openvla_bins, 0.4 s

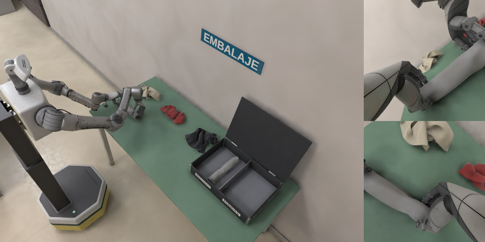R -379 -58 2145, -49 81 32, 60 5 80, 33, tips 14 24 135, 26 71 136, 7 73 136, -12 63 130. L -512 -160 2239, 28 42 86, -71 70 -11, 35, tips 14 -24 134, 25 -75 136, 7 -74 136, -12 -72 131. Base. Camera 1603, 2 -67 -75

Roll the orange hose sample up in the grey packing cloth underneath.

128 128 128 128 128 128 44 128 128 128 128 128 128 128 128 128 128 128 128 128 128 128 130 130 126 46 128 121 126 128 133 127 128 129 127 128 132 128 128 128 128
